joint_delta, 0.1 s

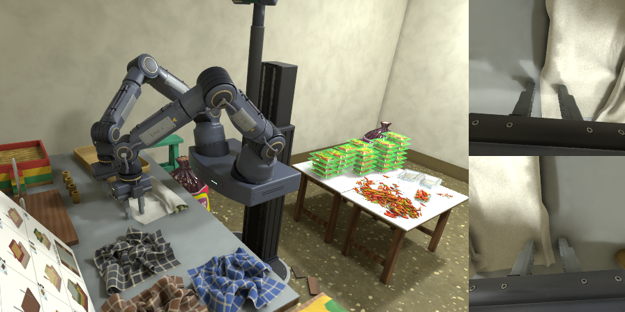R joints -13 58 10 77 -32 60 -55, 542 -41 793, -5 0 -100, 100 8 -5, 36. L joints -4 50 9 87 -32 55 -54, 525 115 793, -5 0 -100, -100 -7 5, 34. Torso joints 445. Base. Camera 836 997 1390, -57 -72 -39, -80 59 7

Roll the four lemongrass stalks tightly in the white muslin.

R501501501499502501499495 L500500500500500501500495 B500500500
